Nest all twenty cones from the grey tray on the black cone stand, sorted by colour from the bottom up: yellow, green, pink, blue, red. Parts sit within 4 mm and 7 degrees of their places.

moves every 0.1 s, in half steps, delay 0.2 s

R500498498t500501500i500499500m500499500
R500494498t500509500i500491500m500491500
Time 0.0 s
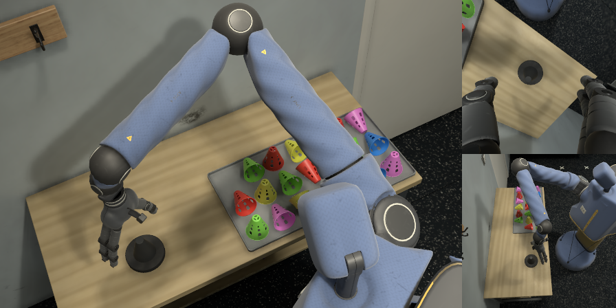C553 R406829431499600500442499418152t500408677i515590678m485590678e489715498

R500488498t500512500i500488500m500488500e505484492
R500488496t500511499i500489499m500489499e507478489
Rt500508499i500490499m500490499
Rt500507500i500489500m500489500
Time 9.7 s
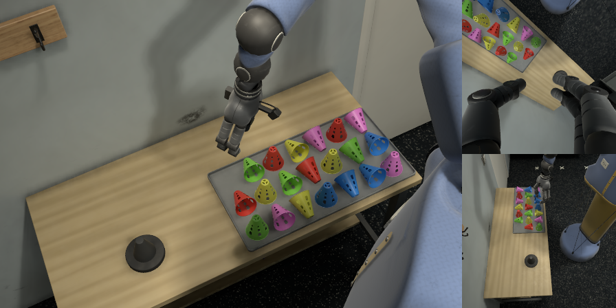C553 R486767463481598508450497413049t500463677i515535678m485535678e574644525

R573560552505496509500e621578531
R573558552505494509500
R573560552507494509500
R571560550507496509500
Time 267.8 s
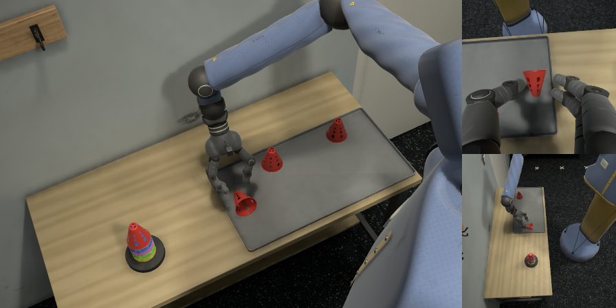C553 R475860491517588457405504470051t500462676i515536678m485536678e554727528

hold
R504516498
R508536499
R506554499
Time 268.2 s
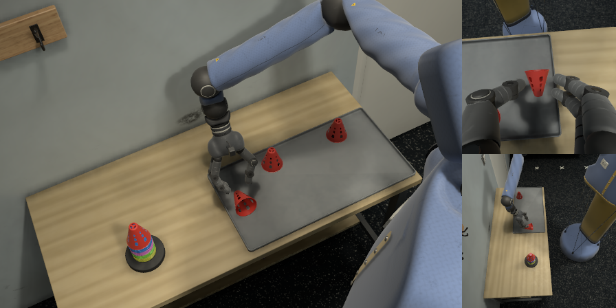C553 R476861491517588457405504470051t500462676i515536678m485536678e555728528

R502560498
R502556498e480534482
R502546496e484526484
R500536496e483522486
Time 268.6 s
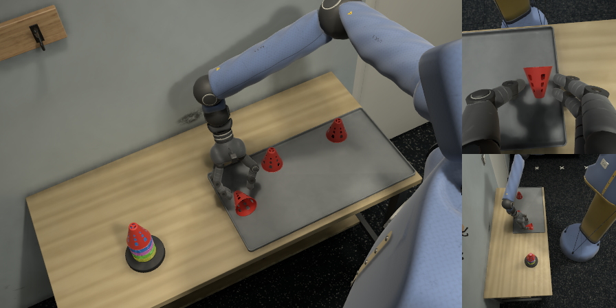C553 R476872492517588456405504470051t500462676i515536678m485536678e553734525

R504530496
R502516498500500502500
hold
hold
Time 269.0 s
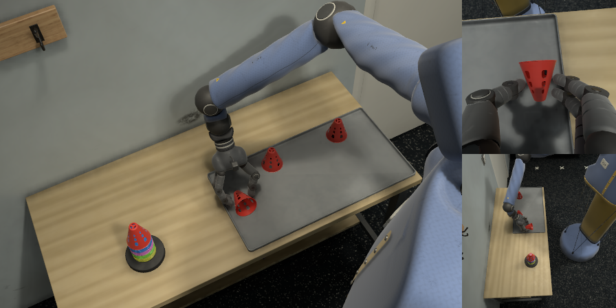C553 R477881492517588456405504470051t500462676i515536678m485536678e550739523

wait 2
R500496498
hold
R500496500
hold
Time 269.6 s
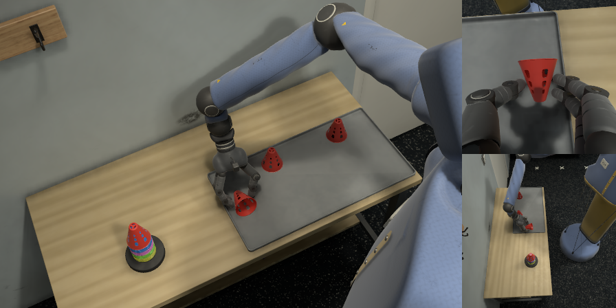C553 R477882492517588456405503470051t500462676i515536678m485536678e551739523

hold
R500496496
hold
Rt500504500i500495500m500495500
hold
Rt500504500i500495500
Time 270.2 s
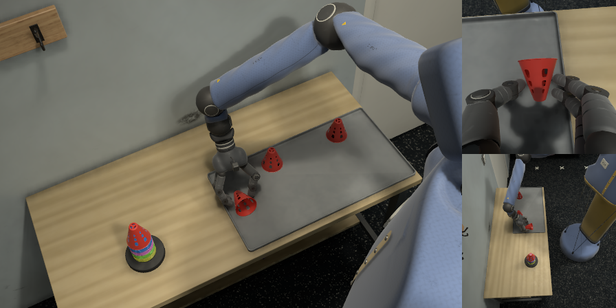C553 R477881492517588456405503470051t500462676i515536678m485536678e550739523

Rt500499500i500501500m500495500
Rt500499500m500495500
hold
Rm500495500
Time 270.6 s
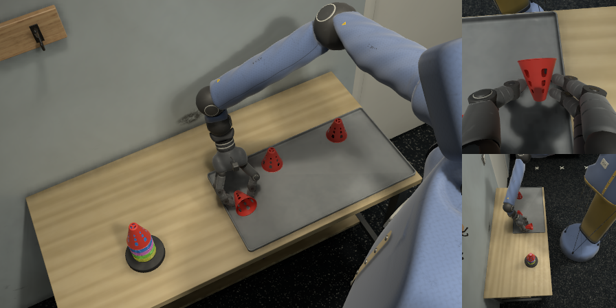C553 R477881492517588456405503470045t500465676i515533678m485531678e550739523

Rm500495500
Rm500495500
Rm500495500
Rm500495500
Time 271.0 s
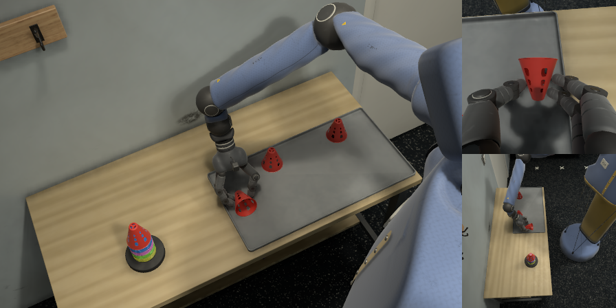C553 R477881492517588456405503470043t500464676i515534678m485525678e551739523

Ri500499500m500499500
Rt500504499i500496499m500498499
Rt500508498i500494499m500496498
Rt500510498i500493499m500494498
